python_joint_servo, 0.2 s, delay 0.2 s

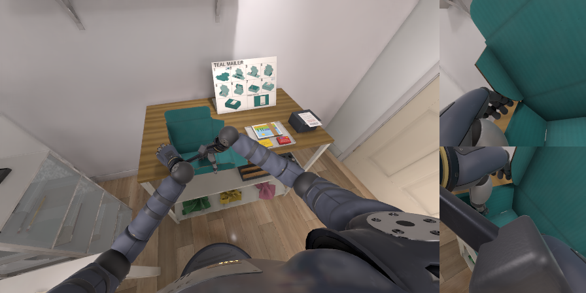R joints 35 25 -45 101 43 -79 26, 495 -56 851, -26 10 -96, 87 45 -19, 96, tips 15 -7 123, 21 106 124, 4 107 125, -13 107 121, -28 104 102. L joints 20 9 -46 104 -37 -86 69, 557 93 879, 43 13 -89, -80 -41 -44, 77, tips 18 -5 124, 21 -100 125, 4 -93 125, -13 -91 121, -28 -97 106. Torso joints 716. Base. Head -14 50. Camera 121 -19 1424, 63 -16 -76, -24 -97 0
right.servo_j([0.608, 0.437, -0.790, 1.771, 0.752, -1.384, 0.458])
right.gripper.move(0.096)
right.move_thumb(0.015, -0.007, 0.123)
right.move_index(0.021, 0.106, 0.124)
right.move_middle(0.004, 0.107, 0.125)
right.move_ring(-0.013, 0.107, 0.121)
right.move_little(-0.028, 0.104, 0.102)
left.servo_j([0.349, 0.165, -0.804, 1.821, -0.650, -1.503, 1.205])
left.gripper.move(0.077)
left.move_thumb(0.018, -0.005, 0.124)
left.move_index(0.021, -0.100, 0.125)
left.move_middle(0.004, -0.093, 0.125)
left.move_ring(-0.013, -0.091, 0.121)
left.move_little(-0.028, -0.097, 0.106)
torso.move(0.716)
base.move(0.000, 0.000, 0.000)
head.move(-0.244, 0.872)

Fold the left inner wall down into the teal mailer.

right.servo_j([0.618, 0.420, -0.801, 1.714, 0.779, -1.403, 0.440])
right.move_thumb(0.015, -0.007, 0.124)
right.move_middle(0.004, 0.114, 0.125)
left.servo_j([0.363, 0.049, -0.660, 1.752, -0.559, -1.646, 1.281])
left.gripper.move(0.067)
left.move_thumb(0.015, -0.012, 0.124)
left.move_middle(0.004, -0.085, 0.125)
left.move_ring(-0.013, -0.082, 0.121)
left.move_little(-0.027, -0.083, 0.110)
torso.move(0.715)
base.move(0.000, 0.000, 0.001)
